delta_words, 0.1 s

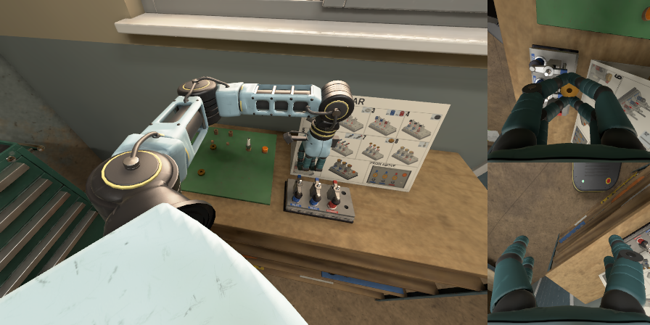R 416 260 -77, 0 100 0, -63 0 78, 112, tips 19 -66 131, 19 66 131, -19 66 131, -19 -66 131. L 193 431 344, -1 100 0, 7 0 100, 0, tips 20 3 130, 19 -4 130, -19 -3 130, -19 4 130. Base. Head 51 50. Camera 565, 0 77 64, 100 0 0

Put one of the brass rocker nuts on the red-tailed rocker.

R right 0 tipaway 0 L right 69 up 20 near 43 ccw 34t499496498i500509495m500508495r500491496 B500500500
